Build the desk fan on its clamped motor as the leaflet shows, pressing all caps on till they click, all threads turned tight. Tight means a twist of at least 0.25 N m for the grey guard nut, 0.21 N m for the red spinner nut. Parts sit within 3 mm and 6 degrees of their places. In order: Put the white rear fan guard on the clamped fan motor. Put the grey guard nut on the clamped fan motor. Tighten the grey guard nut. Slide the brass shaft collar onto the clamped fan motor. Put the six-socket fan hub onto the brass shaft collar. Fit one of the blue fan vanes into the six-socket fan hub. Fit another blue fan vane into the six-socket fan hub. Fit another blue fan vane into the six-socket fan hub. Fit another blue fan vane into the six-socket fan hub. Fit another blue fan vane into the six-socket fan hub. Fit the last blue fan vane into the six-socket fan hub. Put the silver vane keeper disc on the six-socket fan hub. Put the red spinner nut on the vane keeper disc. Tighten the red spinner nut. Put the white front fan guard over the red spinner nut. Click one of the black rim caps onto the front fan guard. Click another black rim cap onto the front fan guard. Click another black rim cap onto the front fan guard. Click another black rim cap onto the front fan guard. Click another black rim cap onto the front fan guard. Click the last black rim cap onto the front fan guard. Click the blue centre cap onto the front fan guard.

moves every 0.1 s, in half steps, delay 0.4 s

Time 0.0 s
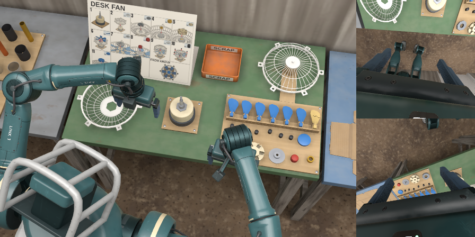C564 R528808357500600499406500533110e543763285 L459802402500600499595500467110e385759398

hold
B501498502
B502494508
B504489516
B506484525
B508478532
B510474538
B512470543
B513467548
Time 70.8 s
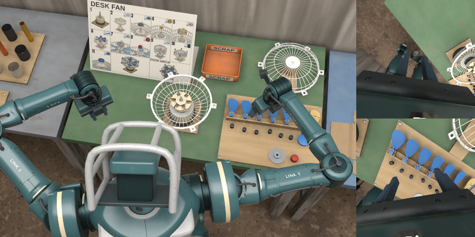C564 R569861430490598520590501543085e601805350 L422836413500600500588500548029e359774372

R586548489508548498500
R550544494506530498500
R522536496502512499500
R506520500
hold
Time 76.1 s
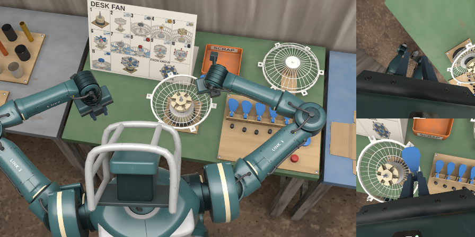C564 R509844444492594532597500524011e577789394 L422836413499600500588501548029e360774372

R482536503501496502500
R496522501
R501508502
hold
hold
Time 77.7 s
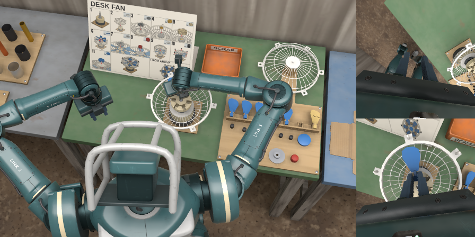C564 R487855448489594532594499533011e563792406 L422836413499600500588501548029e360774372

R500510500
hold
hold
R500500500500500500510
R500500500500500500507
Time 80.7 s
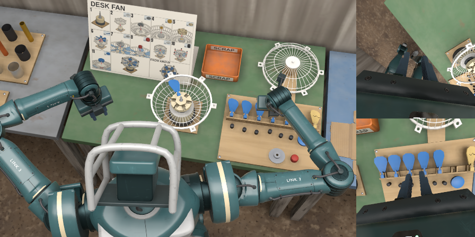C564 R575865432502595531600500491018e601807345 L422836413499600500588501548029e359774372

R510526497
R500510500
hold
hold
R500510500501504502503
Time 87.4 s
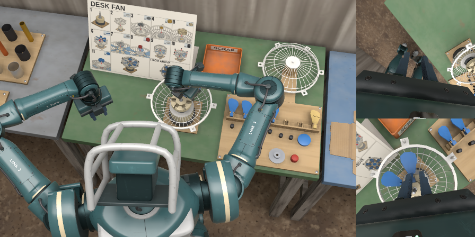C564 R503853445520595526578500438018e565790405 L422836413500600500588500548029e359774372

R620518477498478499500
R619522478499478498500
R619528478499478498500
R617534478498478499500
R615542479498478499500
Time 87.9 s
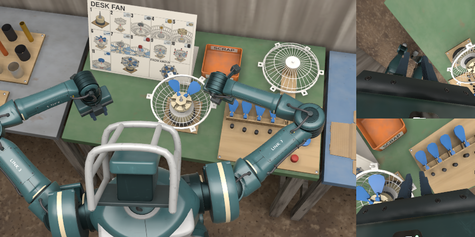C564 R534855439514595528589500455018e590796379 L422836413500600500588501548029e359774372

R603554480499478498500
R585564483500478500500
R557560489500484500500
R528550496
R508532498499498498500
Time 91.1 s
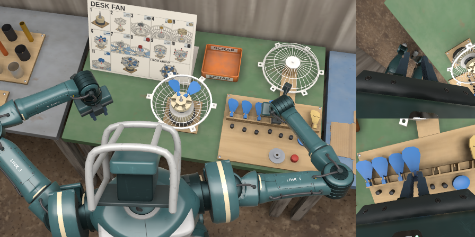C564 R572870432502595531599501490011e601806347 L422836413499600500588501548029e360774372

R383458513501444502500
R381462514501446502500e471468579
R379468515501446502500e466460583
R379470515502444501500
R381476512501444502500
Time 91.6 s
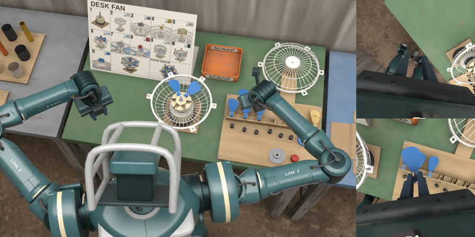C564 R544854435487595529592501540011e598801363 L422836413499600500588501548029e360774372

R379480513501444502500
R377482513502446501500
R378486511502446501500e420478582
R390498509501452502500e421486571
R409512510501462502500e433498555
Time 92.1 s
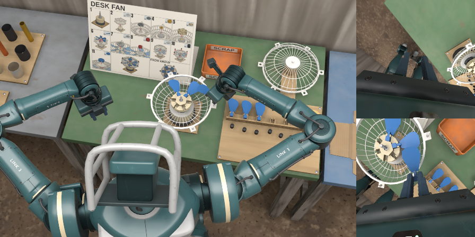C564 R512846439473594519560501580011e585792386 L422836413499600500588501548029e360774372

R442528507501476502500
R476542503
R496540499
R502524499
R502510499
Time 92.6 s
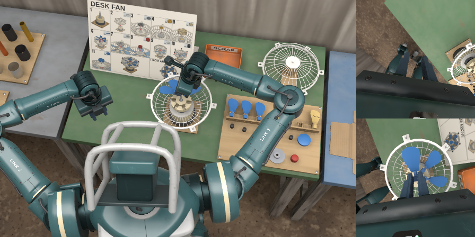C564 R483846442467594506520501598011e567790403 L422836413499600500588501548029e360774372

hold
hold
hold
R500502500
R498506499498498499500
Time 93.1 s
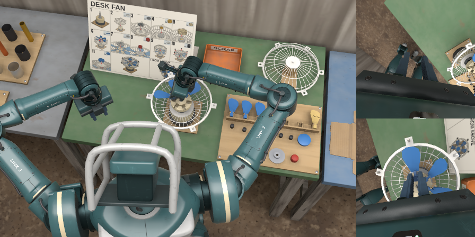C564 R482853442467594506519500598011e566793404 L422836413499600500588501548029e360774372

R498510499
R502510499498500499500
R504510499
R504512499
R500512500
R500512500
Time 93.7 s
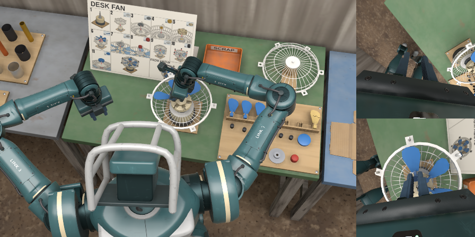C564 R482854442467594504518502598011e565793405 L422836413499600500588501548029e360774372

R500510500
R500512500
R498510501
R498506501
R500502500
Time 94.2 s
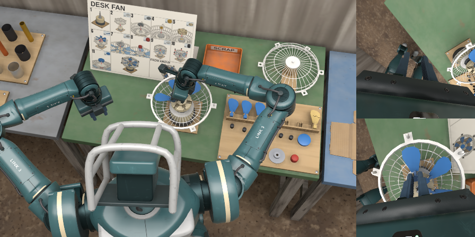C564 R482857442467594504518502598011e566795405 L422836413499600500588501548029e360774372

hold
hold
R500500500500498500510
R500500500500498500507
R500500500500500500500
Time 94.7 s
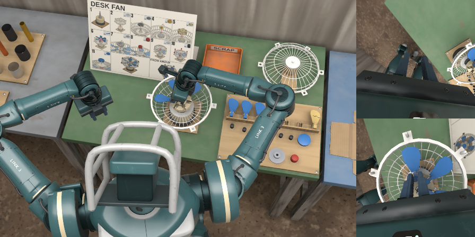C564 R482859442467594504518502598011e565795405 L422836413499600500588501548029e360774372

hold
R500498500
R500486500
R502470501500502500500
R513452500500506500500
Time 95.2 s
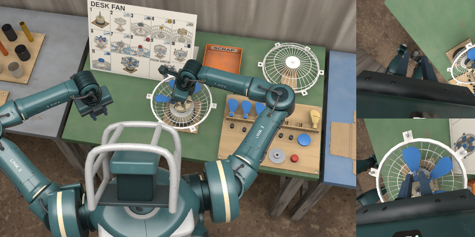C564 R482859442467594504518502598018e565795405 L422836413499600500588501548029e360774372

R532446497500514500500
R571462494500534500500e554480455
R606486492499554498500
R624506491499566498500
R628520490500568500500
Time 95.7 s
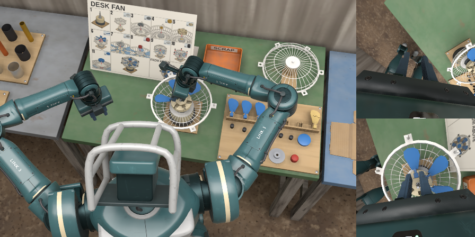C564 R485850441468594506523502597018e569792402 L422836413499600500588501548029e360774372

R630530487499568498500
R630536487499570498500
R628540488499570498500
R625546486498570499500
R623552487498568499500
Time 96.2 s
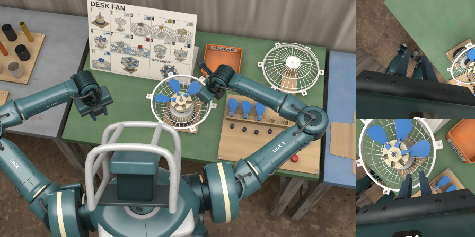C564 R517852439477595522572501569018e589795381 L422836413500600500588500548029e359774372

R619558486499568498500
R605562488499564498500
R583562490499554498500
R550554494499532498500
R520540496500512500500
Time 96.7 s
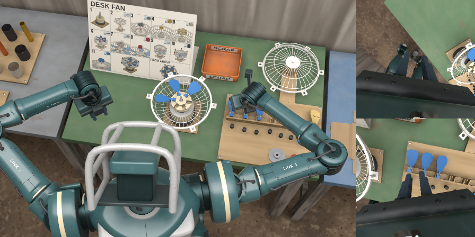C564 R551865435495595531599501511018e599803360 L422836413500600500588500548029e359774372

R506522498500504500500
hold
hold
hold
hold
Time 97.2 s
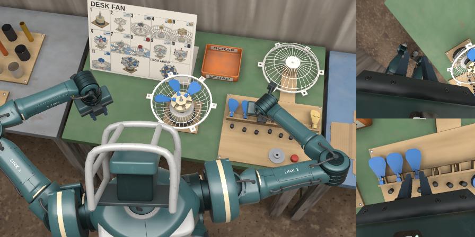C564 R563877434504595530599501483018e600804356 L422836413499600500588501548029e359774372

hold
R498500501
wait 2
R500502500500500500503
R500510500500502500500
R502518499500504500500
R502522499
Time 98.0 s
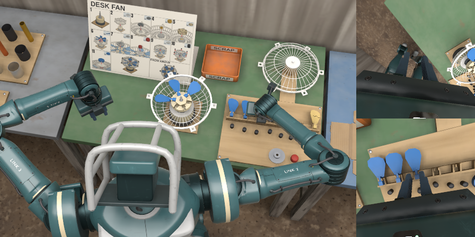C564 R563877434504595531599501484018e599804357 L422836413499600500588501548029e360774372

R502520499
R500512500
hold
hold
hold
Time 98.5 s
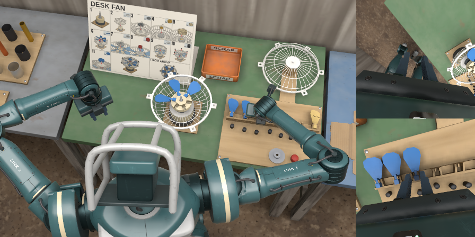C564 R563881434505595530598501482021e599804358 L422836413499600500588501548029e360774372

R500500500500500500479
hold
hold
hold
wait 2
R500492500
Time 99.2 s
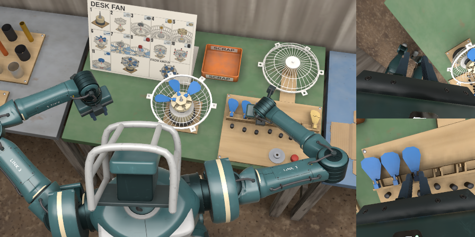C564 R563882434505595530598501482012e599804358 L422836413499600500588501548029e360774372

R500480500
R498468501500498500500
R494458502500494500500
R484448503500478500500
R468438503500454500500
R449432503500432500500
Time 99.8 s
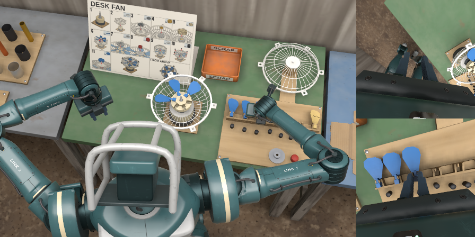C564 R563878434505595531598501482011e599804357 L422836413499600500588501548029e360774372

R428430504500420500500
R414436504500414500500
R407442502502412499500e487480550 Le500502500
R402448501502412499500
R401452502502410499500
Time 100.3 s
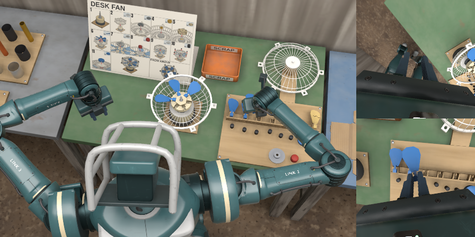C564 R552861434490595530596501529011e599803357 L422836413499600500588501548029e360774372

R398462499500410500500
R398466501501412502500
R398472499501412502500
R398478499501412502500e434468588
R396486499500412500500
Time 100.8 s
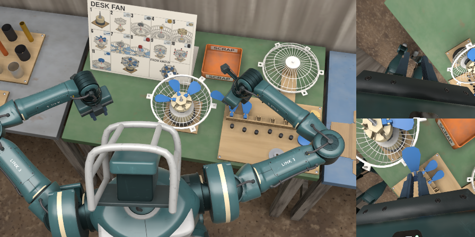C564 R525848435472595514543500590011e593796373 L422836413499600500588501548029e359774372

R396494499501412502500
R404512499501416502500
R418530499501420502500
R441540498501436502500
R468542499500462500500
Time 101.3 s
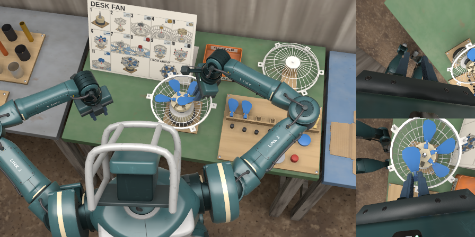C564 R498842434470595488463500593011e575790397 L422836413499600500588501548029e359774372

R489534499500482500500
R500520500
R500510500
hold
R500500500
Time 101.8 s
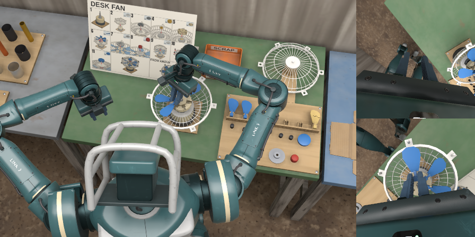C564 R484852434478594474424500565011e559794408 L422836413499600500588501548029e359774372

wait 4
R502500499
hold
hold
hold
R500502500
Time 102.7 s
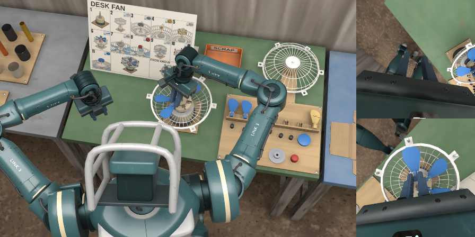C564 R484853434478594474424500565011e559795408 L422836413499600500588501548029e359774372

R501506498498500499500
R502508499
R502508501498500499500
R503510503
R502512501e498496501
R500512500e498496501
R500510500
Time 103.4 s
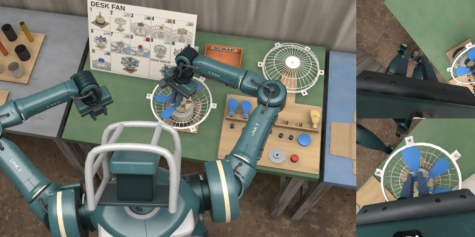C564 R485854434479594473424501565011e559795409 L422836413499600500588501548029e359774372

R499512498
R499512498
R500510500
R500506500
hold
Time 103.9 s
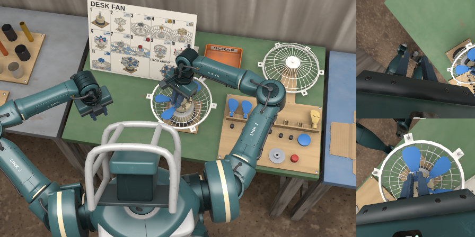C564 R485857434479594473424502565011e559796409 L422836413499600500588501548029e359774372

hold
R500500500500500500510
R500500500500500500507
hold
hold
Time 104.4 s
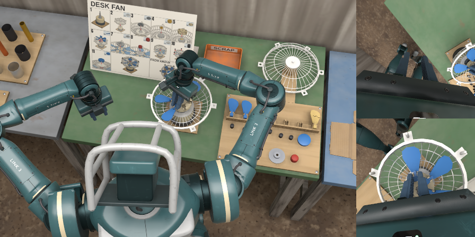C564 R485859434479594473424502565011e559796409 L422836413499600500588501548029e359774372

R500496500
R500486500
R504470501502498499500
R516450499503496497500
R537440499507492494500
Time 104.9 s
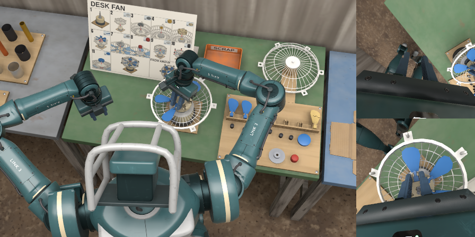C564 R485858434479594473424502565018e559796409 L422836413499600500588501548029e359774372

R580460502516484489500
R617488501524476483500
R634512500528474481500e578496440
R632528503528472483500e576504434
R628540504528472483500
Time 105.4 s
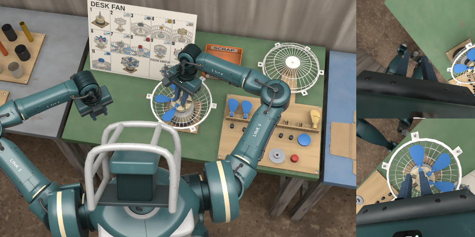C564 R494847434485596478420501559018e565791405 L422836413500600500588500548029e359774372

R624548503531472485500
R618558503532472487500
R609566503532472489500
R590574503531474491500
R568576503527476494500
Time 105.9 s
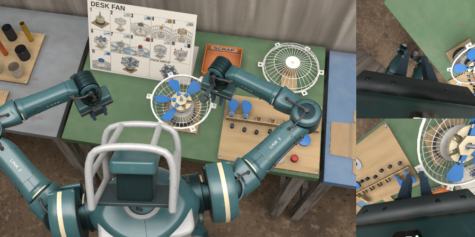C564 R529855435502600504407500538018e586794386 L422836413500600500588500548029e359774372

R538566501517484495500
R515548500508494498500
R502524501
hold
hold
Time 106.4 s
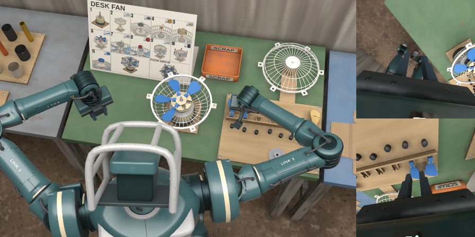C564 R550874436506595529401501517018e596803367 L422836413499600500588501548029e359774372

R499500498500500500503
R498508499500502500500
R499518496498504501500
R499522498
R500518500
R500510500
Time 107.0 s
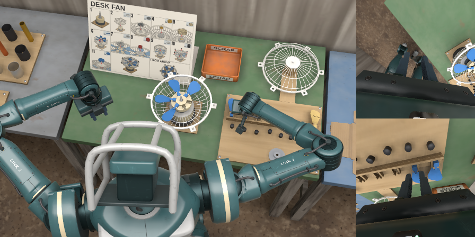C564 R550877436506595531401500517021e596803367 L422836413499600500588501548029e359774372

R500504500
hold
hold
R500500500500500500479
hold
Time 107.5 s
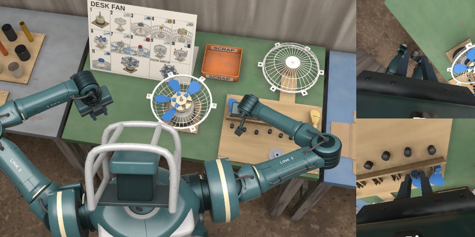C564 R550882435506595530402500518021e596804368 L422836413499600500588501548029e359774372

hold
hold
R500496500
R500486500
R500472500
R498452501
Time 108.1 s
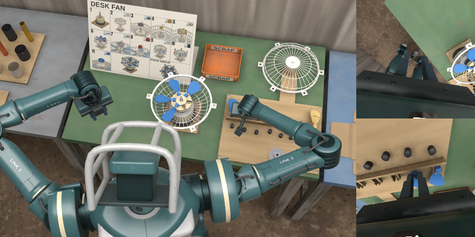C564 R550882435506595530402500518011e596804368 L422836413499600500588501548029e359774372

R496438501500504500500
R488432503502524499500
R476432503502546499500e486480531
R447430505500566500500e467468572
R423430508500582500500e443458604
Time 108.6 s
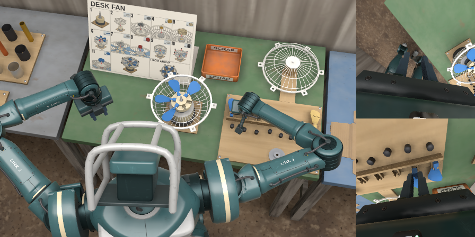C564 R550874435506595530402500518011e597803366 L422836413499600500588501548029e359774372

R404440507501590498500e417454622
R394454508502590499500e399460619
R387468506502590499500e388468608
R385480507502590499500e379476594
R387490506502586499500
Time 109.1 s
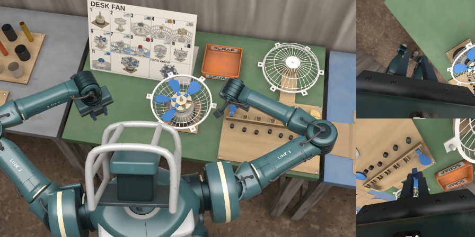C564 R537855437521595523426500567011e585794387 L422836413499600500588501548029e359774372

R395500504500578500500
R423514502500554500500
R453522503502530499500
R480520502
R494512500
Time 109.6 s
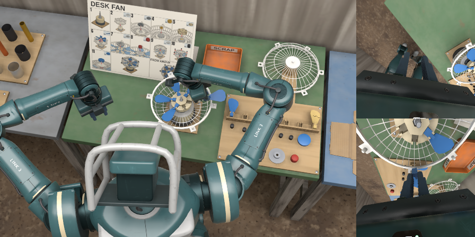C564 R507848438534594500498500600011e554789410 L422836413499600500588501548029e359774372

R500506500
hold
hold
hold
R500502500
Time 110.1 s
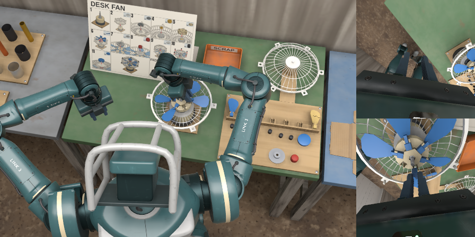C564 R498852438534594494518500598011e548791413 L422836413499600500588501548029e359774372

R501506502498498501500
R499510502
R497510503
R496510501
R498510501
R500512500
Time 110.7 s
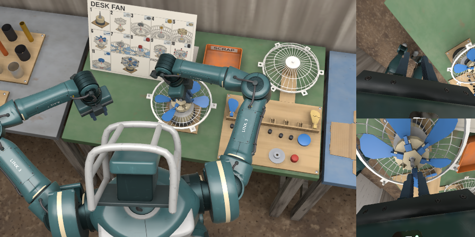C564 R498854439533594494517501598011e548792413 L422836413499600500588501548029e359774372

R502512499
R502512499
R502512499
R502510499
R502506499
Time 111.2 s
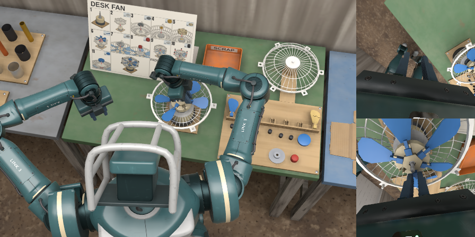C564 R497857439533594494517501599011e547793413 L422836413499600500588501548029e359774372

hold
hold
R502502499500500500510
R502502499500500500507
hold
hold
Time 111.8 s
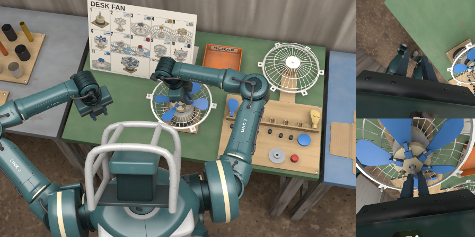C564 R497858439533594494517500599011e547794413 L422836413499600500588501548029e359774372

R498496501
R498484501
R500470500501502502500
R510458499502512506500
R526456497503526510500
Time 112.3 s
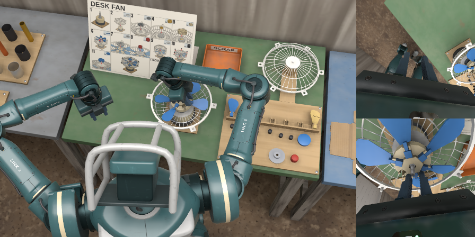C564 R498858439533594494517500599018e547794413 L422836413499600500588501548029e359774372

R554464492506550519500
R577478492510570528500e610500443
R590498493515580529500e620508425
R592518494521582527500
R588538495526582524500
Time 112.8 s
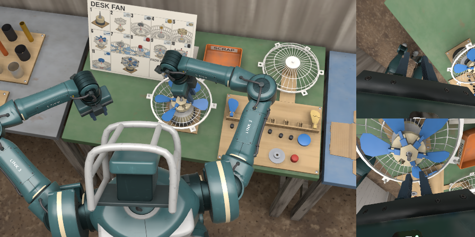C564 R503849438524597491537500593018e557791409 L422836413500600500588500548029e359774372

R585554498529584521500
R573568501530584516500
R561580503531580512500
R540578503529572506500
R524570503525558501500
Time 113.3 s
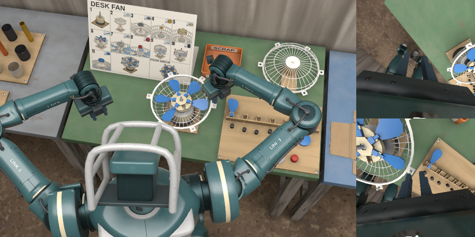C564 R527855437496600506591502542018e586797385 L422836413500600500588500548029e359774372

R511556501515534500500
R504540501506514500500
R502520501502504499500
R500506500
hold
